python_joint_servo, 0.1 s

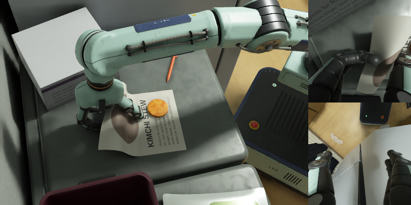R joints 103 -25 96 87 -28 106 -129, 490 -225 1154, 0 0 -100, 0 100 0, 152, tips 0 -92 177, 15 90 178, -15 90 178. L joints 42 42 -1 40 -42 95 -30, 548 774 927, 7 6 -100, -74 -67 -9, 75, tips 0 109 167, 15 25 120, -15 -2 172. Torso joints 405. Camera 213 1144 1810, 23 -48 -85, -86 -50 5
right.servo_j([1.791, -0.443, 1.681, 1.524, -0.497, 1.855, -2.253])
right.gripper.move(0.152)
right.move_thumb(0.000, -0.092, 0.177)
right.move_index(0.015, 0.090, 0.178)
right.move_middle(-0.015, 0.090, 0.178)
left.servo_j([0.740, 0.728, -0.019, 0.699, -0.738, 1.660, -0.522])
left.gripper.move(0.075)
left.move_thumb(0.000, 0.109, 0.167)
left.move_index(0.015, 0.025, 0.120)
left.move_middle(-0.015, -0.002, 0.172)
torso.move(0.405)

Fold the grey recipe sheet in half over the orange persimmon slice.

right.servo_j([1.794, -0.446, 1.684, 1.521, -0.496, 1.857, -2.254])
left.servo_j([0.743, 0.725, -0.014, 0.714, -0.730, 1.628, -0.507])
left.gripper.move(0.055)
left.move_thumb(0.000, 0.088, 0.178)
left.move_index(0.015, 0.025, 0.119)
